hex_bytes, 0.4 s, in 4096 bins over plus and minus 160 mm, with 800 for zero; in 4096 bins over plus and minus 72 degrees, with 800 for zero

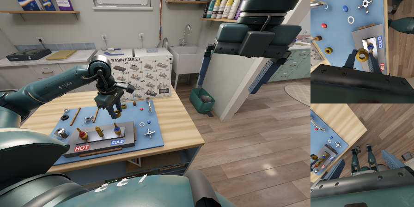R 180 135 232, 0 100 0, 94 0 -33, 110. L -173 337 324, 0 100 1, -29 1 -96, 35. Base. Camera 492, 0 66 76, 100 0 0

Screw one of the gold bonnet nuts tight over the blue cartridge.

8008008008008008000008189758447FF80971BC5D800800800
